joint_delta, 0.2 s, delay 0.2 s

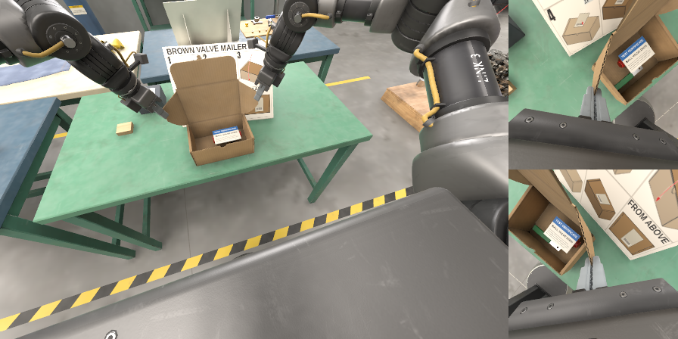R joints 109 33 -109 86 -61 15 -83, 647 -212 182, 24 28 -93, 78 -63 1, 2. L joints 105 21 -102 80 -65 12 -80, 653 116 182, 23 -29 -93, -80 -60 -1, 2. Torso joints 674. Base. Camera 117 -22 557, 52 -17 -83, -31 -95 0

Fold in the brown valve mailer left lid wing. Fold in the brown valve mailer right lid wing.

R494475546611436355868498 L494465542594432361865498 B500500500
